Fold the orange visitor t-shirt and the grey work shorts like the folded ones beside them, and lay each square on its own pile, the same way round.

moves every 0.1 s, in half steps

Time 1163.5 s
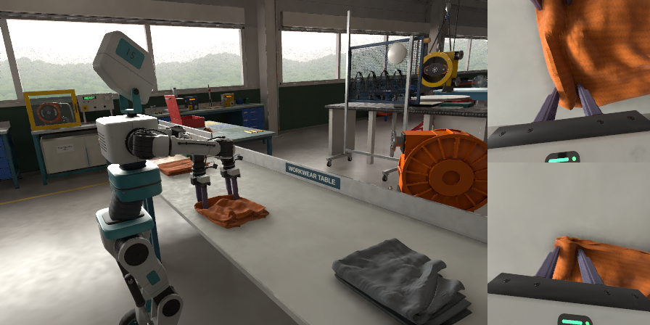C514 R475648643506600504557500418046e471563568 L437648616501600499557499418046e402563681

R504514493 L500512498501500502500
R503514495502500500494 L500514500503500503494
R504514493 L500514498
R504514493500500502493 L500514500503500503493
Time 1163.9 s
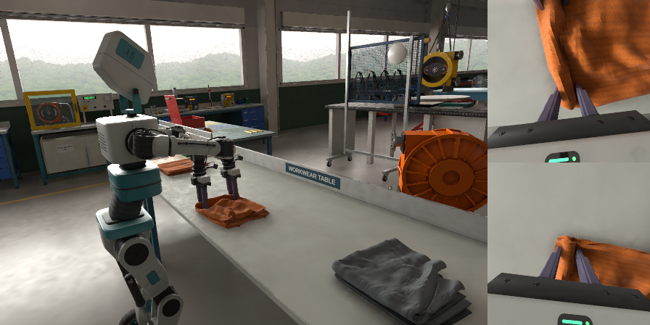C514 R476648642507600504557500418037e472562566 L438648615501600499557499418037e402563680

R504514493 L500514498
R504514493500500502493 L500514498501500502493
R504514491 L501514496
R504516493500502502493 L500514498501500502492
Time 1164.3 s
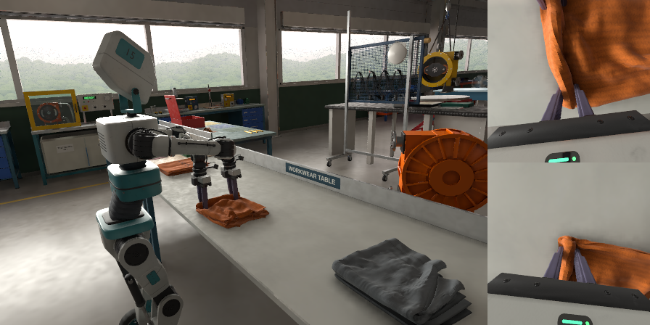C514 R476647641506600504557500418027e472562566 L438648614501600500556499417028e403563679

R506514493 L501514496
R504514491500500500490 L501514496501500502490
R507514489500500500490 L504514493501500502490
R507512489500500502491 L504514491500500502490
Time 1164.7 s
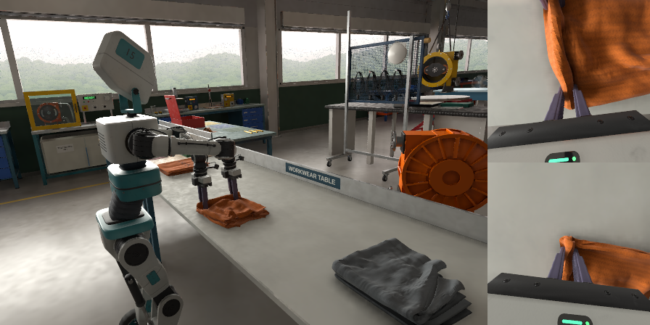C514 R477647640506600505557500418018e473562564 L439648614501600500556500417020e404563678

R507514489498500501491 L502514492500500502490
R506514493498500500492 L499514496500500502491
R504514493498500500492 L499512498500500502491
R504514493498500500493 L499512498500500502492
